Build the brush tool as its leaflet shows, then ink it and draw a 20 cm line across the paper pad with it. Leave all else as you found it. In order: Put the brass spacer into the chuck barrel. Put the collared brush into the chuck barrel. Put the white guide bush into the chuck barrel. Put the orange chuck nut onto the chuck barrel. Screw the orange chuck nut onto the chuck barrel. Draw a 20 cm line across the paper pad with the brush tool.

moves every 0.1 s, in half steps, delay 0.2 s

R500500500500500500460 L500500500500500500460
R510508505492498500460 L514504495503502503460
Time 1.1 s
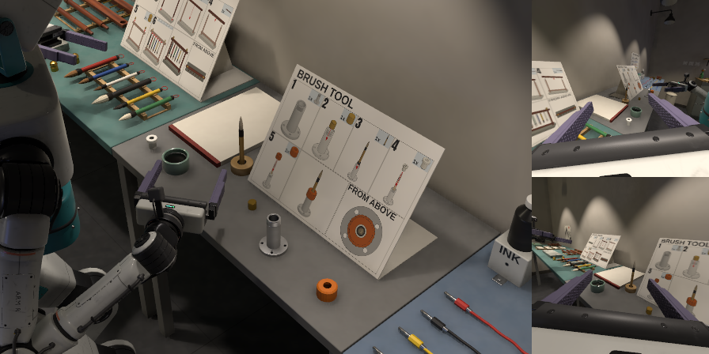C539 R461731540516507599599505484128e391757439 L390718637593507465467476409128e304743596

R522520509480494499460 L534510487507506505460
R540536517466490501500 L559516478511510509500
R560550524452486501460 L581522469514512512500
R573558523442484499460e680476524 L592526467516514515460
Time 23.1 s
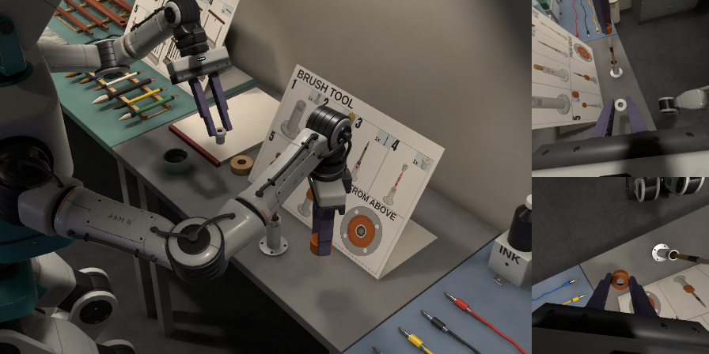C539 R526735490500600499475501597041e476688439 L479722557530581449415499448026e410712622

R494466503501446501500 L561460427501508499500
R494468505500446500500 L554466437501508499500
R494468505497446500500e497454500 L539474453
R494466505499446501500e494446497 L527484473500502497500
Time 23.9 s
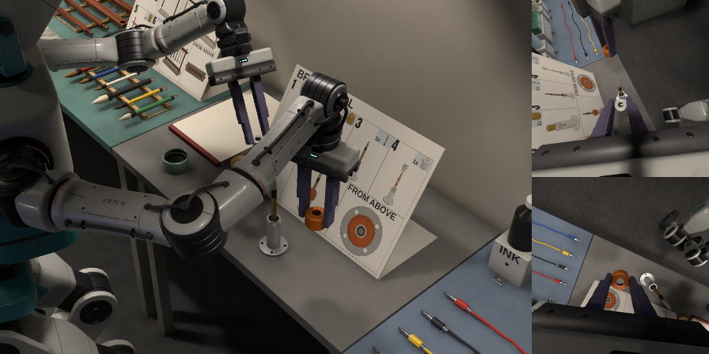C539 R523720492500600500411501545041e475676439 L497710536525582449410500456026e425696602

R497478503500464500500e498480504
R497486503500478500500
R499494501500490500500
hold
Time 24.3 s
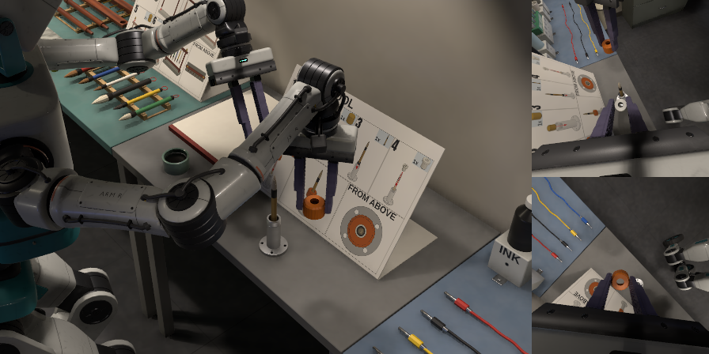C539 R522715492500600500401500515041e474671440 L497710536525582449410500456026e425696602

hold
L508500482
L519500461
L525500444
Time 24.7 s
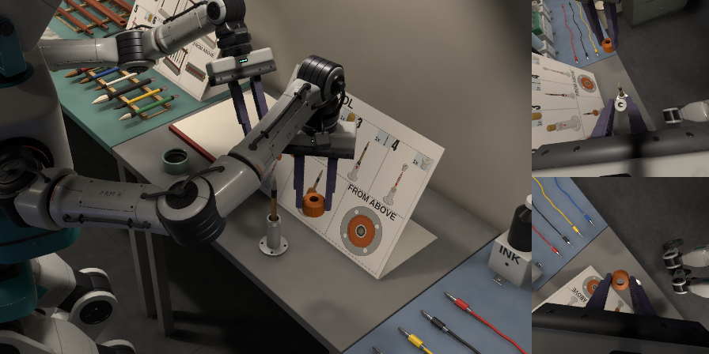C539 R522714493500600500401500512041e474671440 L497710535525582448410500456026e426696600

L528500439
L526502446
L521504458
L514512476
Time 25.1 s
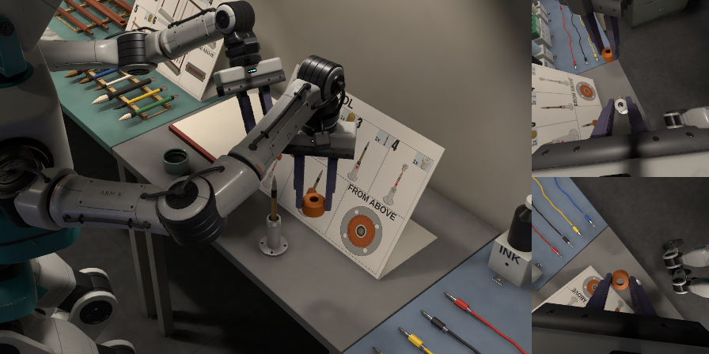C539 R522714493500600500401500512041e474671440 L503710523525582448410500457026e429691589

L503518492
L500520500
L501520501
L500526500
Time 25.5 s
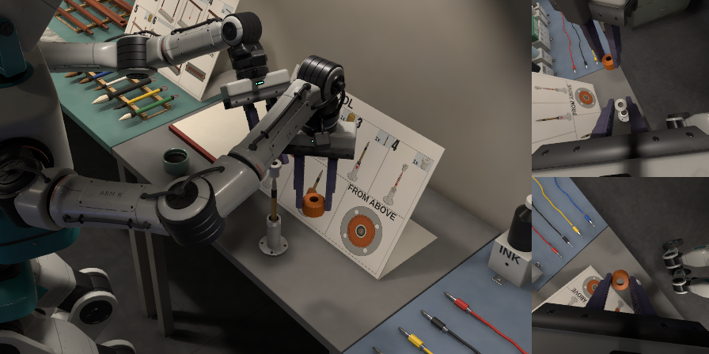C539 R522714493500600500401500512041e475671440 L505713519525582449410500456026e429692587

L500530500
L500534500
L500536500e497518508
L499544501e497520511
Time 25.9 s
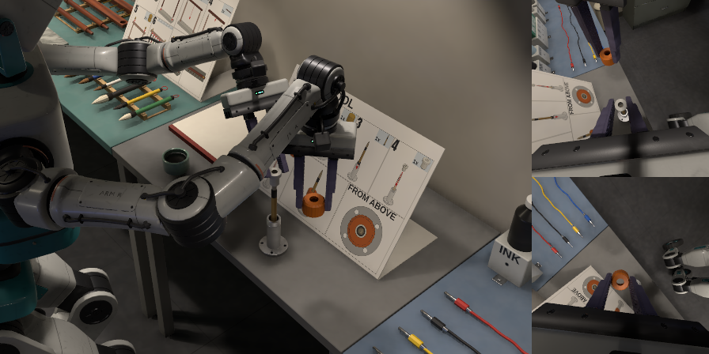C539 R522714493500600500401500513041e474671440 L505719519525582449410500456026e429697587

L499552501
L500556500
L500556500
L500550500
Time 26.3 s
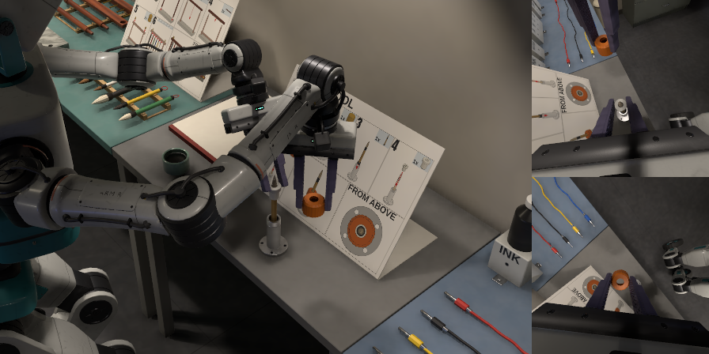C539 R522714493500600500401500513041e474671440 L505730519525582448410500456026e427703589

L500538500
L500520500
hold
hold
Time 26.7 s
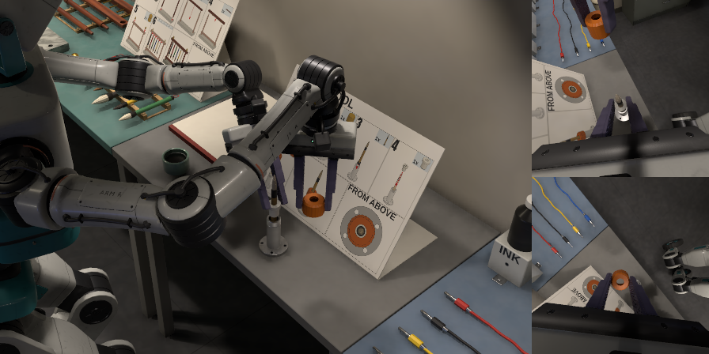C539 R522714493500600500401500513041e474671440 L505740519525582448410500456026e426708589

hold
L500502500
L500506500
L500510500
L500510500
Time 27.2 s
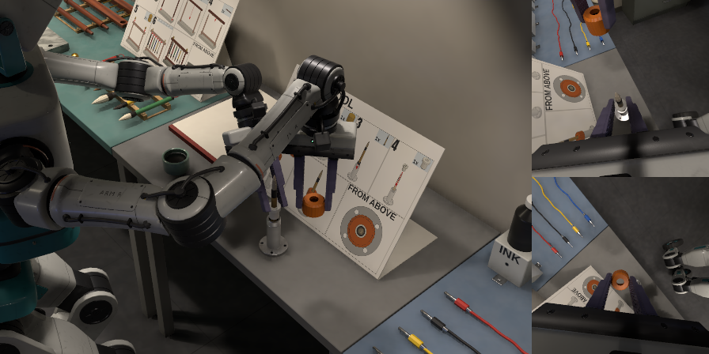C539 R522714493500600500401500513041e474671440 L505740519525582448410500456026e426708589

L500510500
L500510500
L500510500
L499510501501500501500
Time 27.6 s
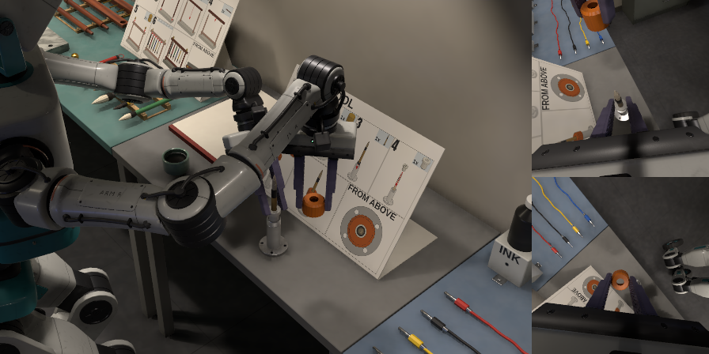C539 R522714493500600500401500513041e474671440 L505743519525582448410500456026e425709589

L499510501
L499508499
L499506499
L500504500
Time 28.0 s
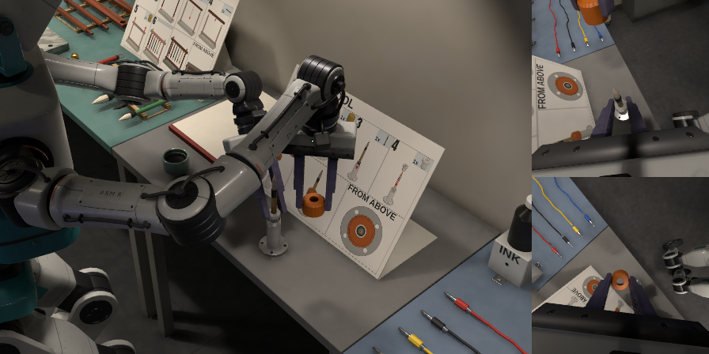C539 R522714493500600500401500513041e474671440 L505745519525582449410500456026e425710589

hold
hold
hold
L500500500500500500512
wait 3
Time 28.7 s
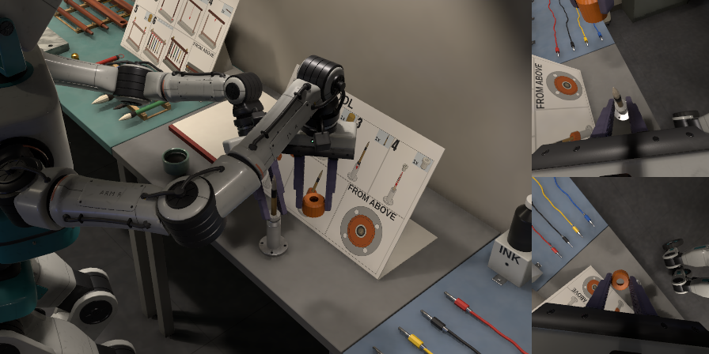C539 R522714493500600500401500513041e474671440 L505745519525582449410500456026e425710589

hold
hold
R494498508 L495494507500500500517
R485496522e500488506 L489488521
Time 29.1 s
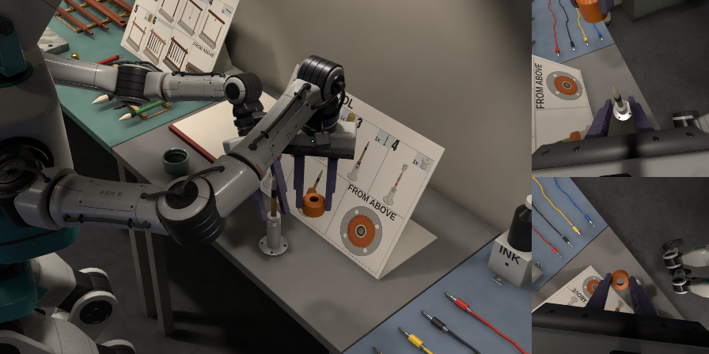C539 R522714493500600500401500513041e474671440 L505745519525582449410500456038e425710589

R473492541e500482511 L483480538
R462490559e505484523 L477476549
R456492568e506490527 L480488540490496495500
R458494566e507492531 L489514518475490485500
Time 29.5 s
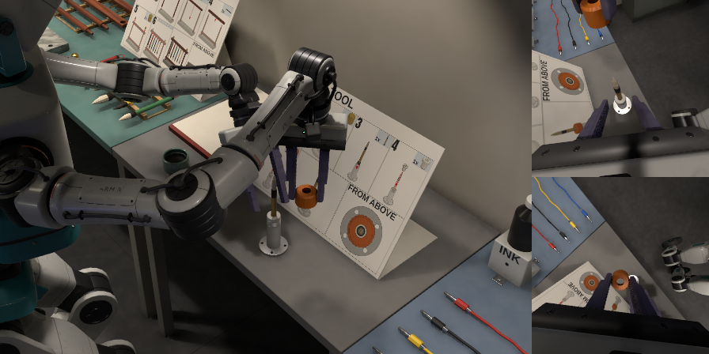C539 R517713501500600500401501513041e475668443 L501741526525582449410500456055e423711596

R461498561e507494531 L496538498463484477515
R464504555 L499550487456480473500
R470506547 L501550486456478473500
R477506534 L500544489460480474500e408590498
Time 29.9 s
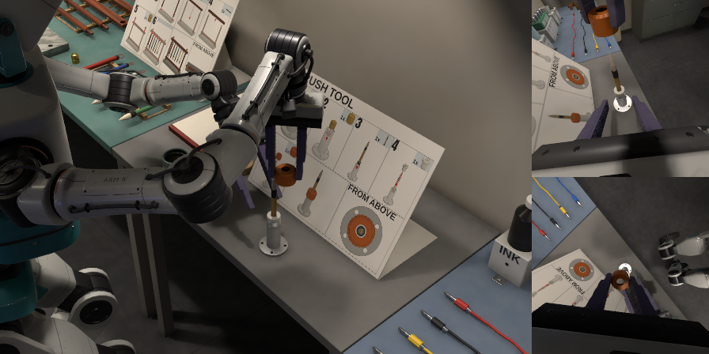C539 R507713516500600499401500512041e476667450 L499749527547558433417502444057e408732605

R485504522 L499534493467484479500
L499524496478490485500
L500514497488494492500
R500500500 L500506500
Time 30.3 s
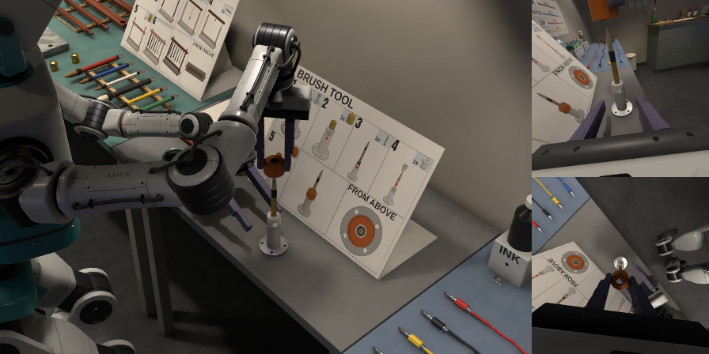C539 R504714520500600500401500513041e477667453 L499756525560537429423500436070e392747603

hold
L500500500
hold
hold
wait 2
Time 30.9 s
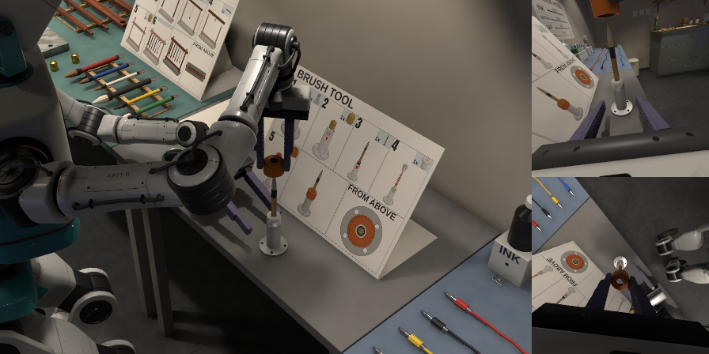C539 R504714520500600500401500513041e477667453 L499756525561534429424499435070e391748603

R501518501 L510506488
R503536503 L519512474500500497500
R503550500 L525514468
R500554500 L525514471
R500556500 L524512473
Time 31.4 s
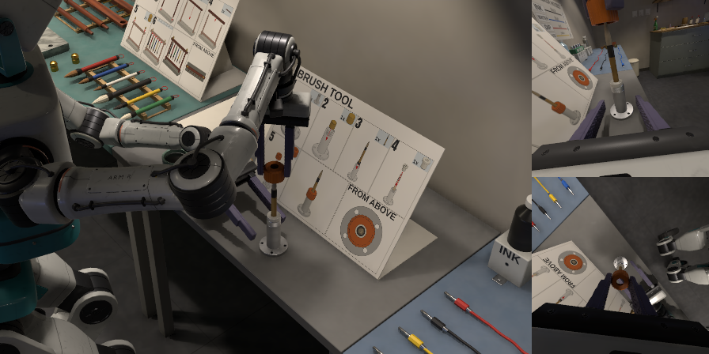C539 R504720520500600500401500512041e478670452 L503759521561534429424500435070e394748599

R500558500e500518489 L519512477500500500460
R500558500 L510506488500500500460
R500556500 L503502497500498500460
R500548500
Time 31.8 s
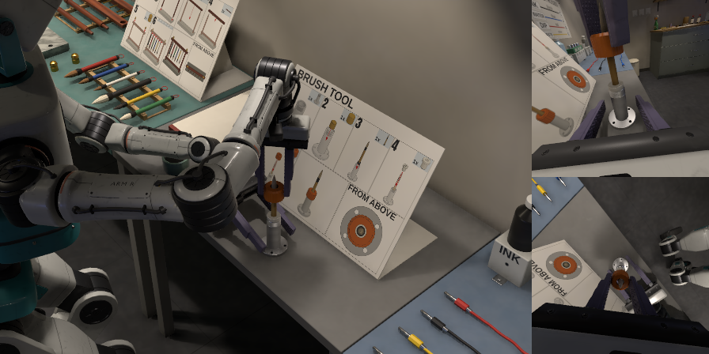C539 R504735520500600500401500513041e478675451 L507761516561534429424500435064e397747594

R500540500 L500500500500500500460
R500522500 L500498500500500500468
hold
hold
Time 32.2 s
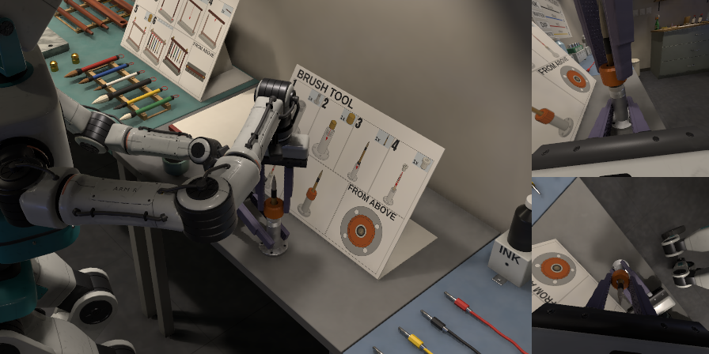C539 R504742520500600500401500513041e479679450 L507761516562534429424500434029e397747594

hold
R500500500
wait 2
R500502500
R500506500
R500510500
R500510500
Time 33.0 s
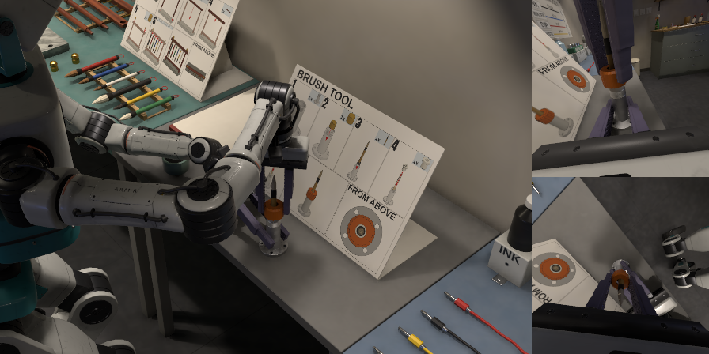C539 R504743520500600500401500513041e479679450 L507761516562534429425500434029e397747594

R500510500
R497510500
R497510500
R500510500
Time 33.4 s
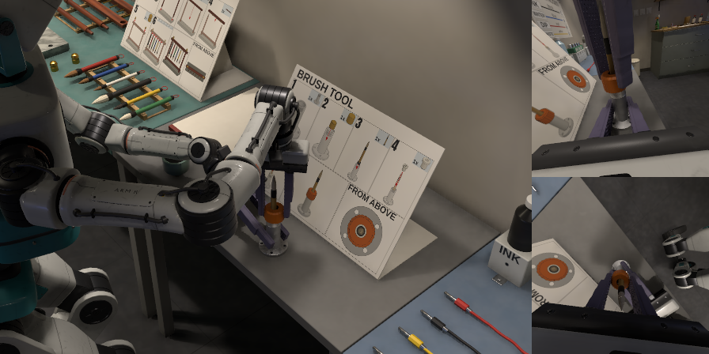C539 R504745520500600500401500513041e479680450 L507761516562534429424500434029e397747594

R500500500 L500500500
hold
hold
hold
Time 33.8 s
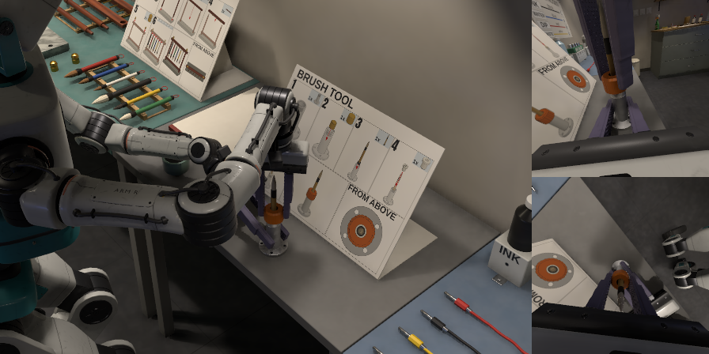C539 R504745520500600500401500513041e479681450 L507761516562534429424500434029e397747594

hold
hold
R500498500
R497496500
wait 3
R500502500
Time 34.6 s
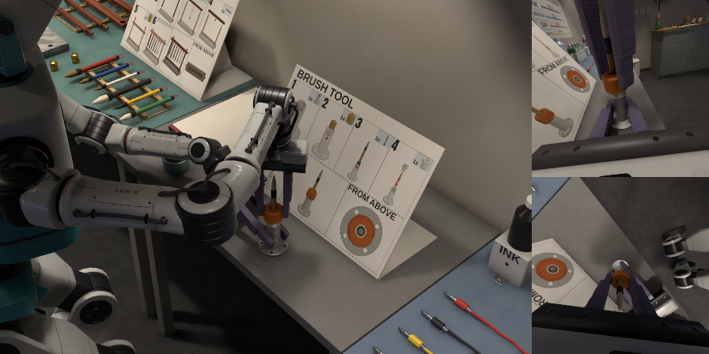C539 R504744520500600500401500513041e479680450 L507761516562534429424500434029e397747594

R500506500
R500510500
R500510500
R500510500
R501510501
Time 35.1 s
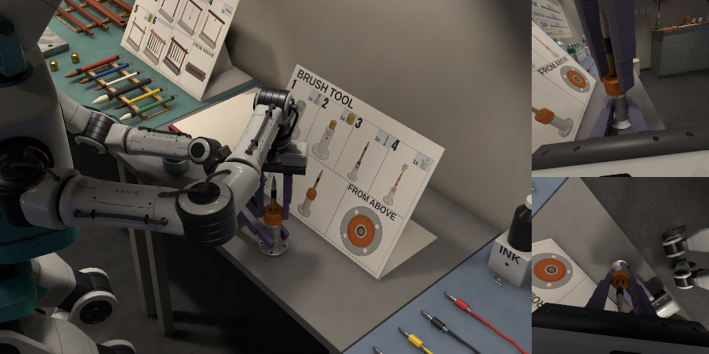C539 R504746520500600500401500513041e479681450 L507761516562534429424500434029e397747594

R501508501
R500500500
hold
hold
hold
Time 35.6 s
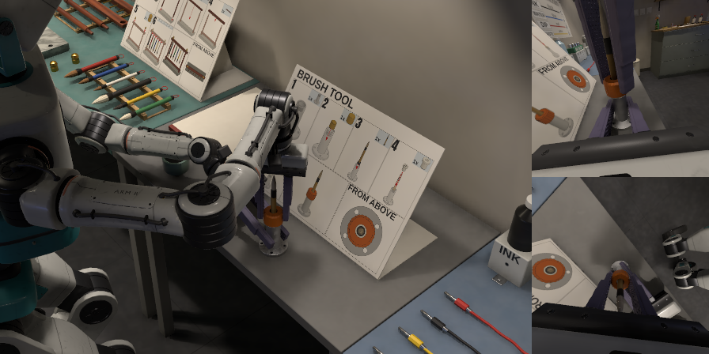C539 R504747520500600500401500513041e479682449 L507761516562534429425500434029e397747594

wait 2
R501500501500548500500
R500500500500596500500
R500500500500612500500e500498500
R501500499500612500500
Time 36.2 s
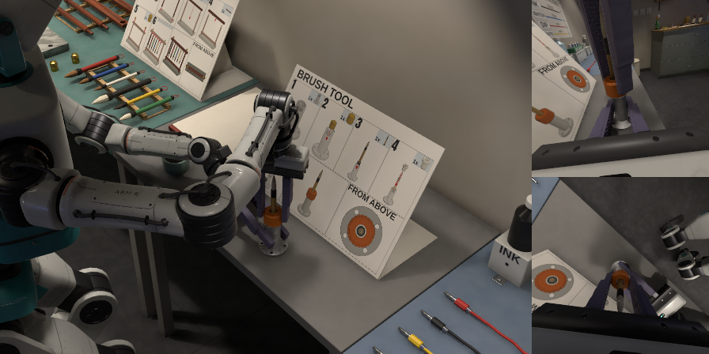C539 R504747520500600500412500547041e479682450 L507761516562534429424500434029e397747594

R501500499500612500500
R501500499500614500500e499492499
R501500499500614500500
R500500500500612500500
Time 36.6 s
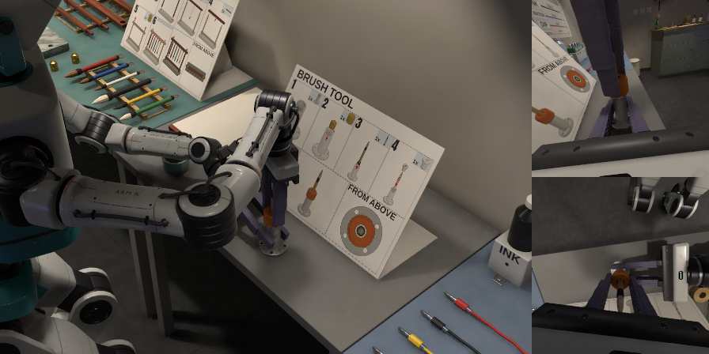C539 R504747520500600500479500598041e479681449 L507761516562534429425500434029e397747594

R500500500500612500500
R501500499500614500500e500494500
R501500499500614500500
R501500499500612500500
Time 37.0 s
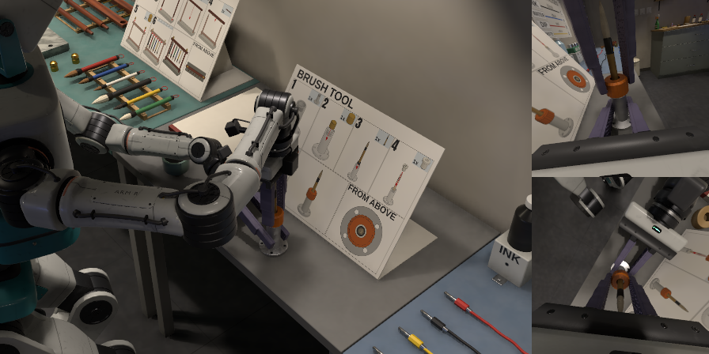C539 R504747520499600500561500579041e479681449 L507761516562534429424500435029e397747594

R500500500500612500500
R500500500500606500510e500496500
R500500500500566500500
hold
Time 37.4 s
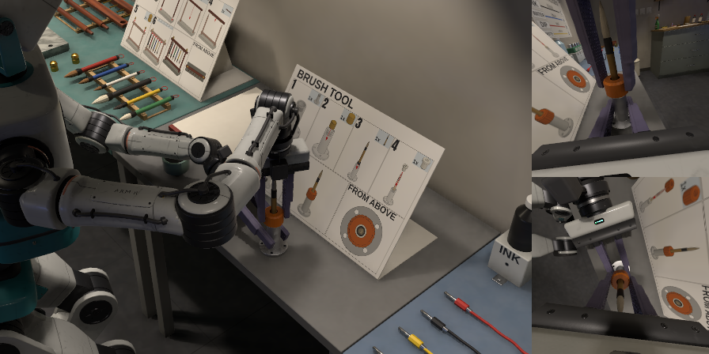C539 R504747520500600500600500507041e479680449 L507761516562534429424500435029e397747594

hold
R500500500500500500500
hold
R500500500500492500500
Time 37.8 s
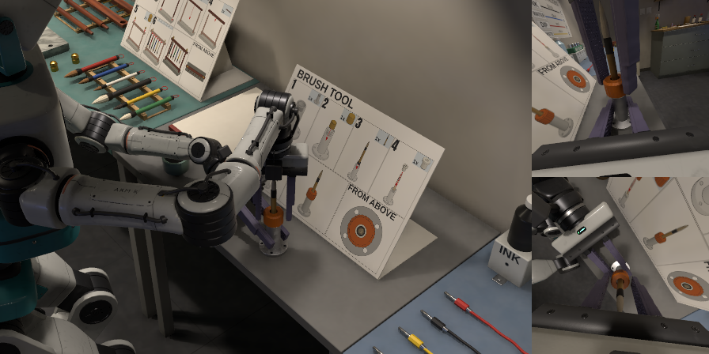C539 R504747520500600500600500497051e479680449 L507761516562534429424500434029e397747594

R500500500500450500500
R500500500500406500500
R500500500500388500500e501500504
R500500500500384500500
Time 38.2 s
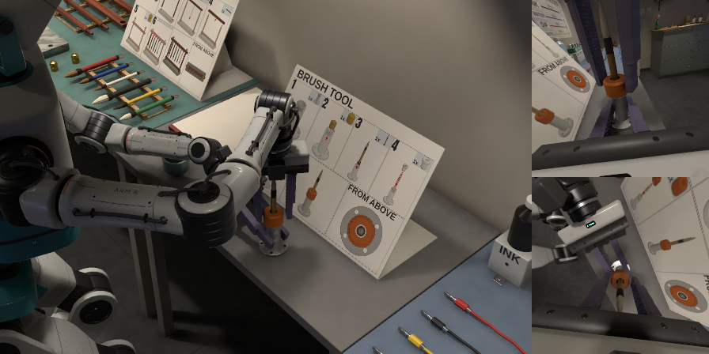C539 R504747520500600500590500544051e479681449 L507761516562534429424500434029e397747594

R500500500500384500500
R500500500500384500500e500500500
R500500500500384500500
R500500500500384500500
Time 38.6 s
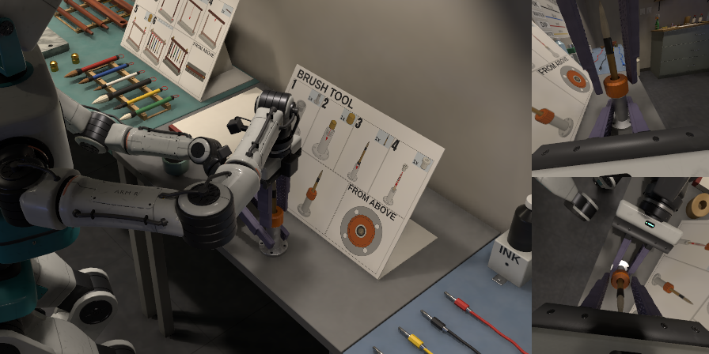C539 R504747520500600501533500594051e479681449 L507761516562534429424500434029e397747594

R500500500500386500500e501500504
R500500500500386500500
R500500500500384500500
R500500500500384500500e500502500
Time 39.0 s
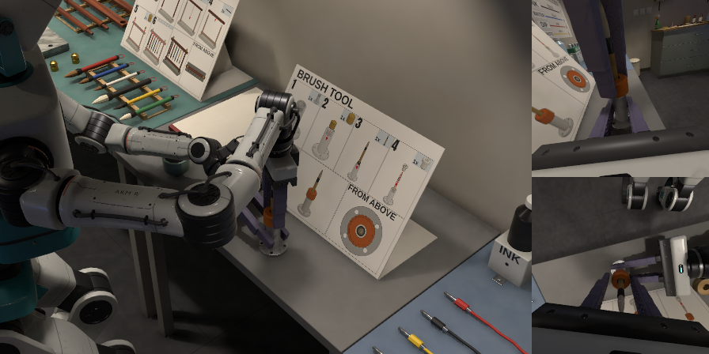C539 R504747520499600501447499585051e479682449 L507761516562534429425500434029e397747594

R500500500500384500500
R500500500499384499500
R500502500500384500500e500500500
R500500500500384500500
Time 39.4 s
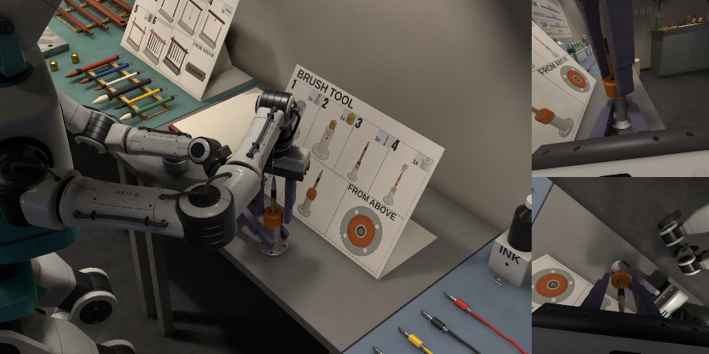C539 R504747520499600500401499512051e479683450 L507761516562534429425500434029e397747594

R500498500501386499500
R499500501500386500500e499496499
R500500500500384500500
R501498501500384500500
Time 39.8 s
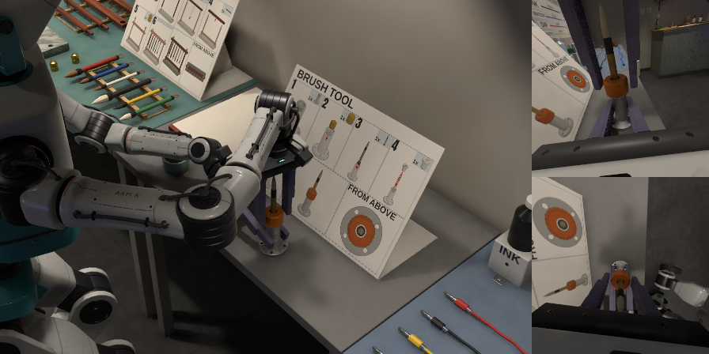C539 R504747520500600500436500423051e479682449 L507761516562534429425500434029e397747594

R500500500500384500500
R500502500500384500500e499500496
R500500500500386500500
R500500500500386500500
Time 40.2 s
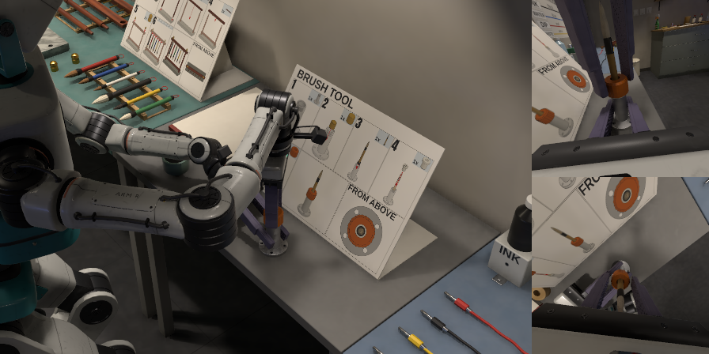C539 R504747520500600500520500402051e479683450 L507761516562534429425500434029e397747594

R500500500501384501500e499502496
R500500500501392501477
R500500500500434500500
R500502500500478500500
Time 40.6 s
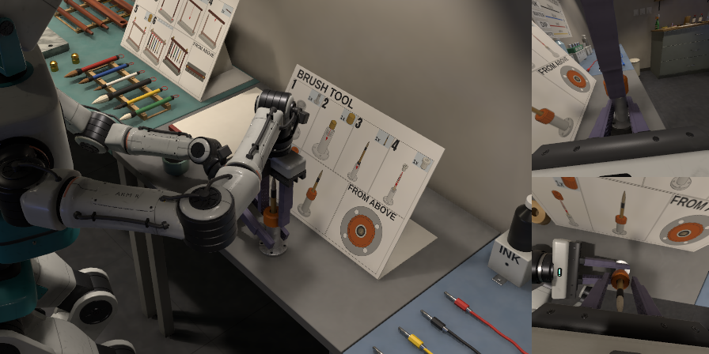C539 R504747520499600500582501442051e479683449 L507761516562534429424500434029e397747594

R500500500
hold
hold
hold
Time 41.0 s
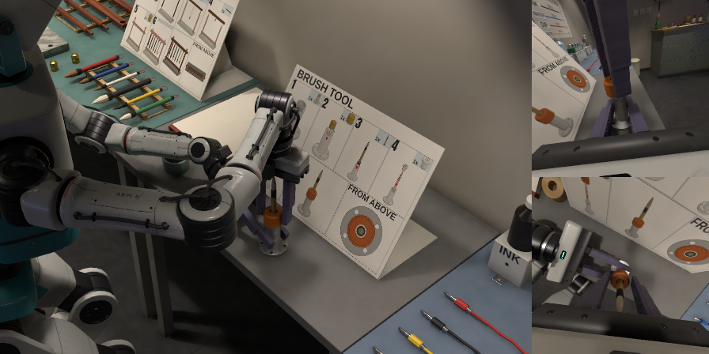C539 R504747520499600500587501451051e479683449 L507761516562534429424500434029e397747594

hold
hold
hold
R501500499500550500500
R501500499500598500500e500496500
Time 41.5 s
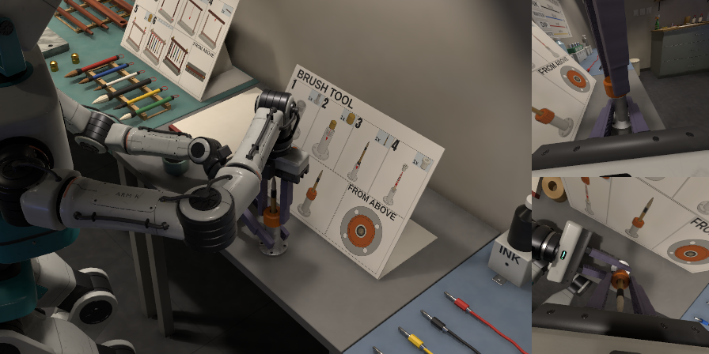C539 R504747520499600500587501451040e479683449 L507761516562534429424500434029e397747594

R500500500499614499500
R500500500499616499500
R500500500500616500500e500498500
R500500500500616500500
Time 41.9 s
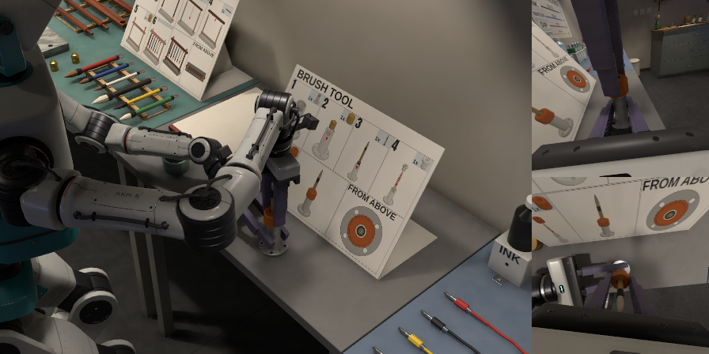C539 R504747520500600500523500403040e479683449 L507761516562534429424500434029e397747594

R500500500500616500500e500496500
R500500500500616500500
R500500500500616500500e501496504
R500500500499616501500
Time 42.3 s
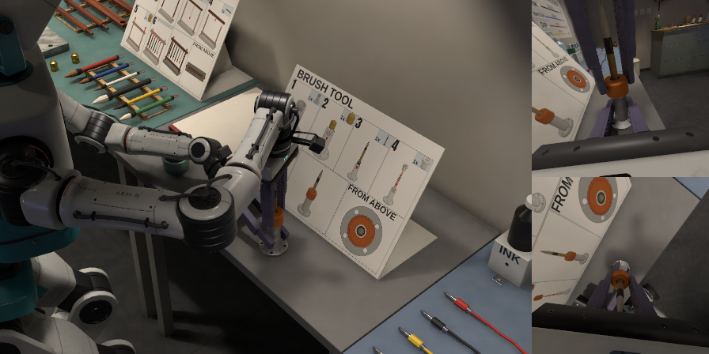C539 R504747520500600501439500421040e479683449 L507761516562534429424500435029e397746594

R500500500500616500500
R500500500500616500500e499492499
R500500500499616501500
R500500500499614501500
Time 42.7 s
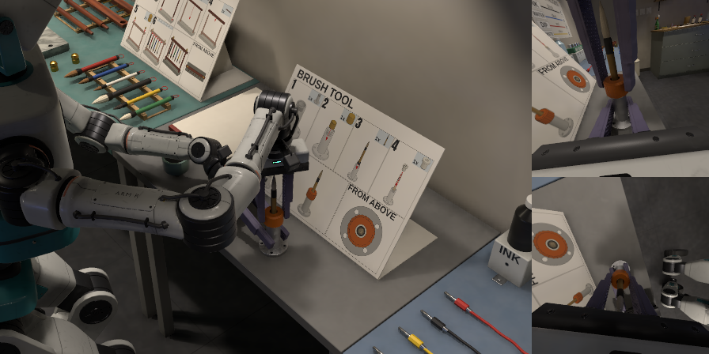C539 R504747520500600501400500498040e479682449 L507761516562534429424500434029e397747594

R500500500500614500500
R500500500500616500500e500496500
R500500500500616500500
R500500500500616500500
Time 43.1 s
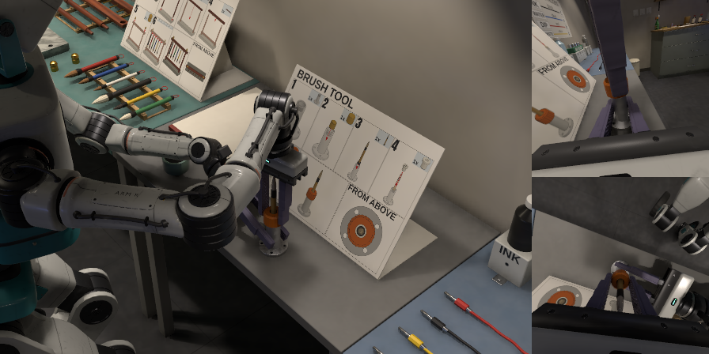C539 R504747520500600500444500583040e479682449 L507761516562534429424500435029e397747594

R500500500500616500500e500498500
R500500500500616500500
R501500499500616500500e500496500
R501500499500616500500
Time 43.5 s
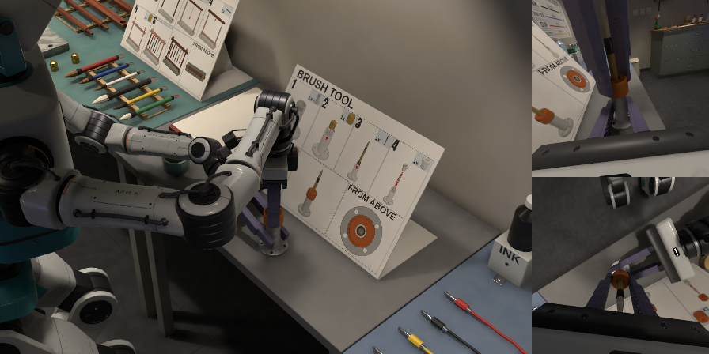C539 R504747520500600500519500598040e479681449 L507761516562534429424500435029e397747594

R500500500500616500500
R500500500500616500500e499492499
R500500500500616500500
R500500500500608500510
